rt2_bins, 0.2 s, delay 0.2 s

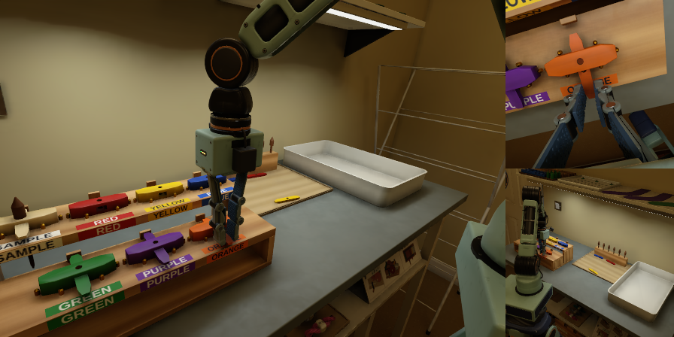R 470 146 124, -1 1 -100, -35 -94 0, 15. Base. Camera 224 499 409, 46 -81 -36, -85 -52 7

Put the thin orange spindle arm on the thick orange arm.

0 128 128 128 126 127 128 255 128 128 128
